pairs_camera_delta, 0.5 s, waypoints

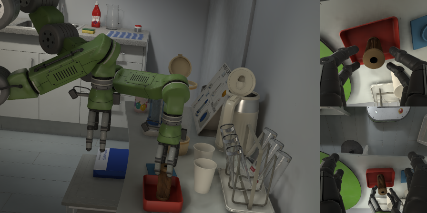R -178 86 1146, -10 94 32, -3 -33 95, 126, tips 18 -74 147, 18 74 147, -18 74 147, -18 -74 147. L 19 188 1227, -10 94 32, 21 -29 93, 57, tips 18 37 146, 18 -36 146, -18 -36 147, -18 36 146. Base. Camera 681, 10 -94 -32

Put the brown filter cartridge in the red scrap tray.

R: position x=+0 y=+0 z=+0 rotation rx=-0.1 ry=+0.0 rz=+0.0 | L: position x=+8 y=-74 z=-25 rotation rx=+0.0 ry=+0.0 rz=+0.1 grip=+12 thumb thumb_x=+0 thumb_y=+6 thumb_z=+0 index index_x=+0 index_y=-7 index_z=+0 middle middle_x=+0 middle_y=-7 middle_z=+0 ring ring_x=+0 ring_y=+7 ring_z=+0
